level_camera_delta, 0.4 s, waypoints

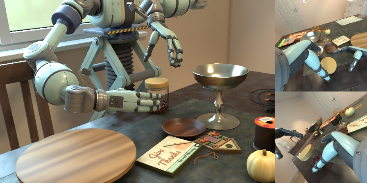R 2 305 879, 54 25 80, 83 0 -56, 96, tips 15 -12 123, 21 106 124, 4 106 125, -13 107 122. L 61 212 963, -24 94 -25, -73 -1 68, 96, tips 15 12 123, 21 -106 124, 4 -106 125, -13 -107 122. Camera 385, -2 31 95, 100 5 0

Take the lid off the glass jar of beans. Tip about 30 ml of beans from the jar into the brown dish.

R535518545 L491542489
